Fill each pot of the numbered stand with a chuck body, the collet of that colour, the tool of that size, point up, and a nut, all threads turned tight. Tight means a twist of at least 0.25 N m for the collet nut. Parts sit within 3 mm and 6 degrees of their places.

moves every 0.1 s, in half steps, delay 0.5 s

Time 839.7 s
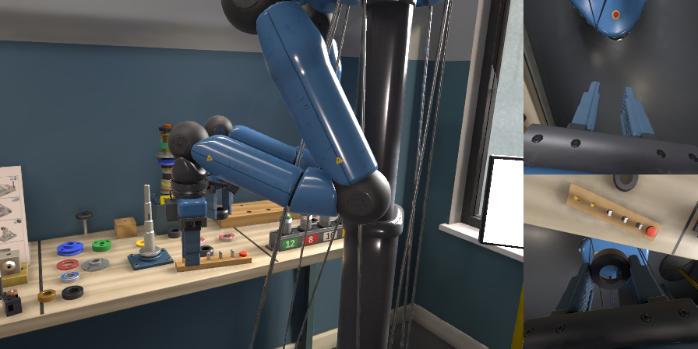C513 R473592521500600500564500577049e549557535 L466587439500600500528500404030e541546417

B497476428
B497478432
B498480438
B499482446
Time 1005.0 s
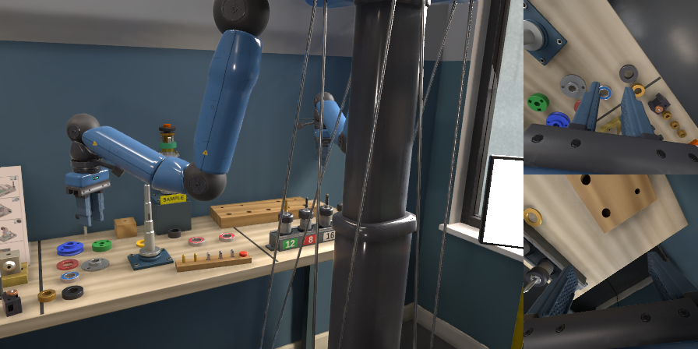C513 R559581645500600500499500600094e573547570 L395590495501600500461500408030e468556477

done
